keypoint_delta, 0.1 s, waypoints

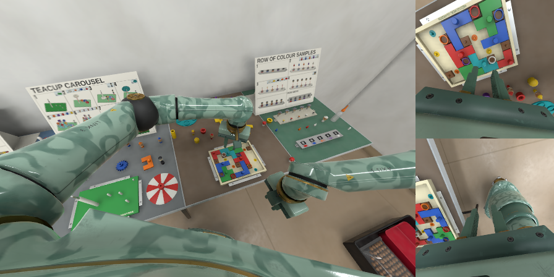R 219 505 110, 1 100 0, 33 0 -94, 28. L 97 502 336, -2 100 0, -96 -2 29, 28. Base. Camera 583, 0 80 60, 100 0 0

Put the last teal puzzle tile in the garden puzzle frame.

R499500500502500500501500500 L499500500502501500502500500 B499502499
